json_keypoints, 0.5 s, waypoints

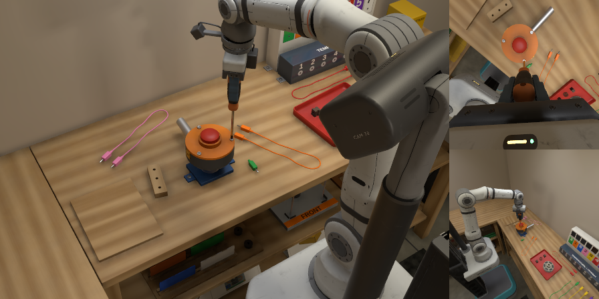R 479 27 1120, 1 0 -100, 76 -65 1, 31. Base. Camera -334 593 1920, 59 -39 -71, -53 -84 2
{"arm": {"points": [478.1, 27.3, 1240.0, 459.7, 44.2, 1119.9, 498.8, 10.7, 1120.2]}, "base": [0.0, 0.0, 0.000]}

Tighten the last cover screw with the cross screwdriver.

{"arm": {"points": [479.6, 28.1, 1245.3, 459.9, 27.6, 1125.1, 501.8, 27.6, 1125.6]}, "base": [0.1, -0.1, 0.000]}
